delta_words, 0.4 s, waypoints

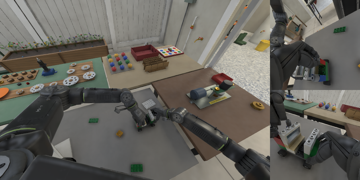R 113 617 298, -47 86 -18, -35 1 94, 41, tips 13 4 105, 12 78 105, 6 37 57, -9 35 51, -18 34 46. L 19 565 237, 0 100 0, -77 0 64, 8, tips 12 -29 105, 19 -47 105, 5 -50 106, -9 -36 47, -18 -35 43. Base. Head 10 48. Camera 1431, 0 75 67, 100 0 0

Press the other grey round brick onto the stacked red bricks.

R right 0 tipaway 0 close 17t501514499i501487500m500500500r500500500l500500500 L down 6 away 3 tipaway 0 close 8t500488496i499504499m500508497r500501500l500500500 B500500500
